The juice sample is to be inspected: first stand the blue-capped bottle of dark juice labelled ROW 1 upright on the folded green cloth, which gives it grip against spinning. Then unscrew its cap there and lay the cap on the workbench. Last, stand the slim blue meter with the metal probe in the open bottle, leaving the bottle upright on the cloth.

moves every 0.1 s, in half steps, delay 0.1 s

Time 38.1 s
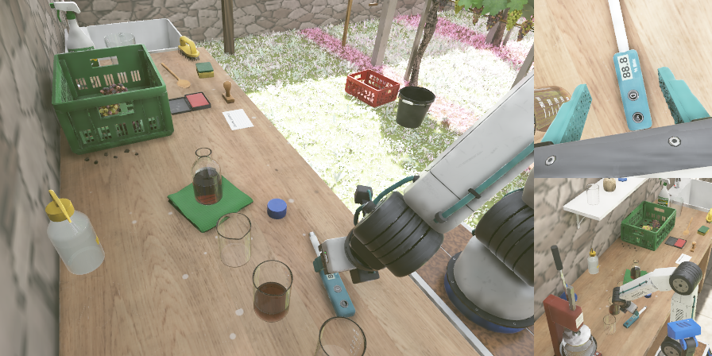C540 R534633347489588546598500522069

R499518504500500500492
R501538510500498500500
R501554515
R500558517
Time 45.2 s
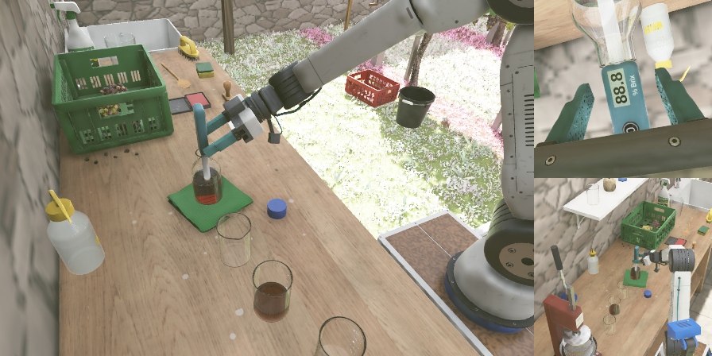C540 R465609407417546470534500406064

R536476513500500500526
R552466520
R559462523
R559458522
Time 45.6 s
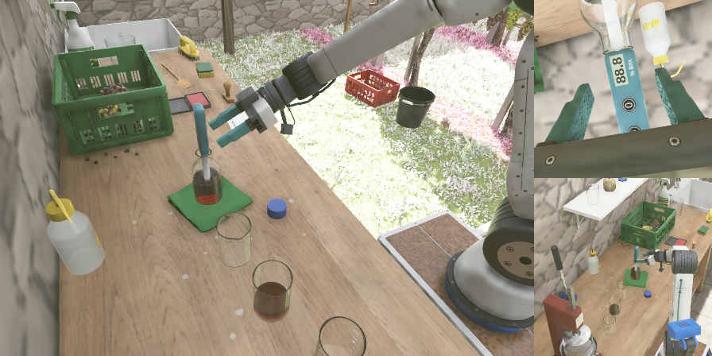C540 R473603411417546470534500406064

R554460521
R542470517
R529480511
R514490504
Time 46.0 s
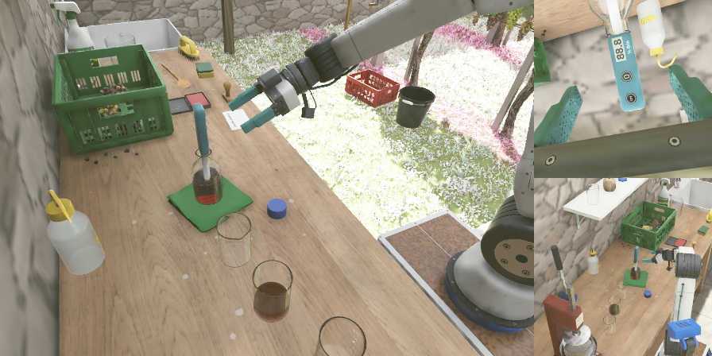C540 R484595415417546470534500406090

hold
hold
hold
hold
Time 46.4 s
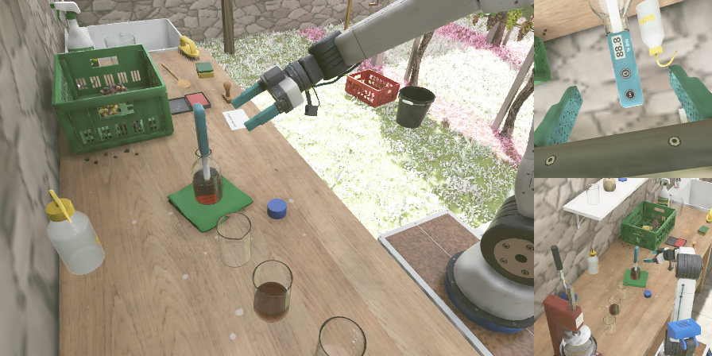C540 R485595415417546470534500406090

hold
hold
hold
hold
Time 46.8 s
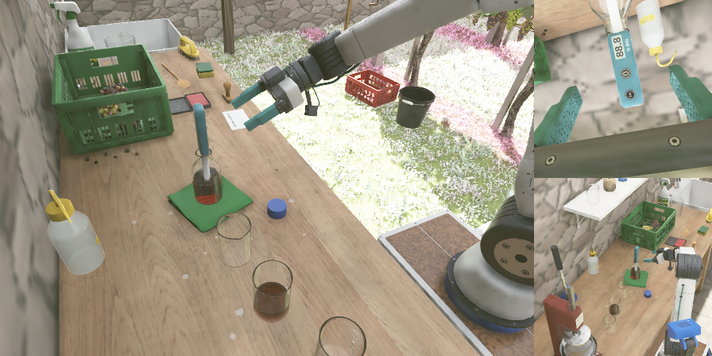C540 R485595415417546470534500406090

done
